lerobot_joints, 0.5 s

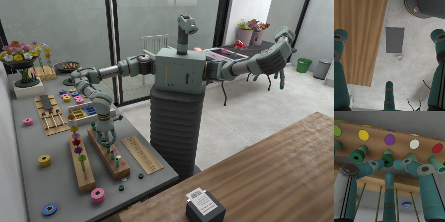R joints 78 57 -85 112 116 -107 64, 448 -299 125, 0 0 -100, 91 42 0, 18, tips 0 -19 146, 14 8 145, -14 8 145. L joints 119 28 46 124 11 120 64, 51 502 406, -1 0 -100, 0 -100 0, 142, tips 0 82 147, 71 -41 147, -71 -41 147. Torso joints 395. Base. Camera 1271 153 858, -85 -15 -51, -20 98 4
{"right_j1.pos": 78.3, "right_j2.pos": 57.3, "right_j3.pos": -84.8, "right_j4.pos": 112.1, "right_j5.pos": 116.2, "right_j6.pos": -106.8, "right_j7.pos": 63.6, "right_grip.pos": 13, "right_thumb_x.pos": 0.0, "right_thumb_y.pos": -18.8, "right_thumb_z.pos": 145.6, "right_index_x.pos": 14.3, "right_index_y.pos": 8.1, "right_index_z.pos": 144.7, "right_middle_x.pos": -13.7, "right_middle_y.pos": 8.0, "right_middle_z.pos": 144.9, "left_j1.pos": 118.9, "left_j2.pos": 28.2, "left_j3.pos": 45.9, "left_j4.pos": 124.1, "left_j5.pos": 11.4, "left_j6.pos": 120.5, "left_j7.pos": 64.0, "left_grip.pos": 100, "left_thumb_x.pos": 0.0, "left_thumb_y.pos": 82.0, "left_thumb_z.pos": 146.6, "left_index_x.pos": 71.1, "left_index_y.pos": -41.0, "left_index_z.pos": 146.5, "left_middle_x.pos": -71.1, "left_middle_y.pos": -41.0, "left_middle_z.pos": 146.5, "t1.pos": 394.9, "forward.pos": 0.0, "left.pos": 0.0, "turn_left.pos": 0.0}

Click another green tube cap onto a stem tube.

{"right_j1.pos": 83.5, "right_j2.pos": 38.9, "right_j3.pos": -88.6, "right_j4.pos": 103.9, "right_j5.pos": 118.8, "right_j6.pos": -107.7, "right_j7.pos": 78.2, "right_grip.pos": 31, "right_thumb_x.pos": 0.0, "right_thumb_y.pos": -30.1, "right_thumb_z.pos": 146.3, "right_index_x.pos": 26.1, "right_index_y.pos": 15.0, "right_index_z.pos": 146.2, "right_middle_x.pos": -26.2, "right_middle_y.pos": 14.7, "right_middle_z.pos": 146.3, "left_j1.pos": 119.0, "left_j2.pos": 28.4, "left_j3.pos": 45.9, "left_j4.pos": 124.1, "left_j5.pos": 11.5, "left_j6.pos": 120.3, "left_j7.pos": 63.8, "left_grip.pos": 100, "left_thumb_x.pos": 0.0, "left_thumb_y.pos": 82.0, "left_thumb_z.pos": 146.6, "left_index_x.pos": 71.1, "left_index_y.pos": -41.1, "left_index_z.pos": 146.5, "left_middle_x.pos": -71.1, "left_middle_y.pos": -41.0, "left_middle_z.pos": 146.5, "t1.pos": 395.5, "forward.pos": -0.2, "left.pos": 0.0, "turn_left.pos": 0.0}
